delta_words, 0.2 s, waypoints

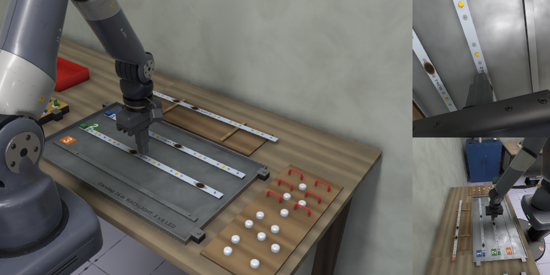R -153 614 890, 0 100 1, -61 1 -79, 0. Base. Camera 640, 0 55 84, 100 -1 0

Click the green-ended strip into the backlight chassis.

R right 19 up 16 away 27 tipaway 0 open 28 B500500500
